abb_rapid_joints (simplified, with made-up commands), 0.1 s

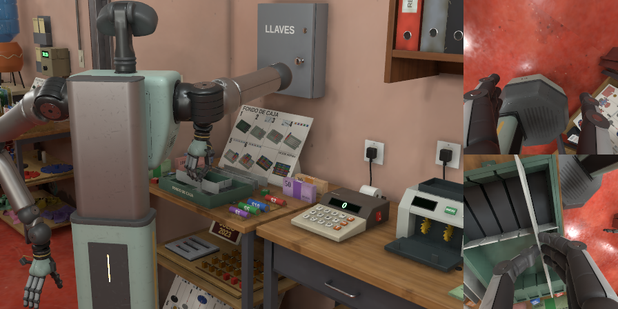R joints 101 39 -111 123 -68 2 40, 418 -133 881, -2 10 -99, -68 73 9, 0, tips 0 -8 144, 23 3 143, 0 6 147, -23 9 148. L joints 33 62 -121 99 -5 -32 -88, 134 371 508, 0 0 -100, 97 -25 0, 126, tips 0 76 145, 23 -74 147, 0 -74 147, -23 -74 147. Torso joints 711. Base. Camera -1549 -560 1518, 95 14 -26, 15 -99 0
T_ROB_R: MoveAbsJ [100.7,38.7,-110.5,123.0,-68.1,1.6,40.1], v10, fine, tool0;
T_ROB_R: g_MoveTo 0.0;
T_ROB_R: Set_thumb [0.0,-8.5,144.5];
T_ROB_R: Set_index [23.0,3.3,143.4];
T_ROB_R: Set_middle [0.0,6.5,146.5];
T_ROB_R: Set_ring [-23.0,9.1,147.6];
T_ROB_L: MoveAbsJ [32.6,62.4,-121.4,98.8,-4.7,-31.9,-88.2], v10, fine, tool0;
T_ROB_L: g_MoveTo 126.1;
T_ROB_L: Set_thumb [0.0,75.7,144.9];
T_ROB_L: Set_index [23.0,-74.0,146.6];
T_ROB_L: Set_middle [0.0,-74.0,146.6];
T_ROB_L: Set_ring [-23.0,-74.0,146.6];
Set_torso [711.4];
Set_base [0.0,0.0,0.0];

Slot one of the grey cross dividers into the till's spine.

T_ROB_R: MoveAbsJ [100.6,38.7,-110.5,123.2,-68.1,1.3,40.4], v10, fine, tool0;
T_ROB_R: Set_thumb [0.0,14.3,132.0];
T_ROB_R: Set_index [23.0,-14.2,132.9];
T_ROB_R: Set_middle [0.0,-3.5,142.4];
T_ROB_R: Set_ring [-23.0,-7.7,139.7];
Set_base [0.0,0.1,0.0];
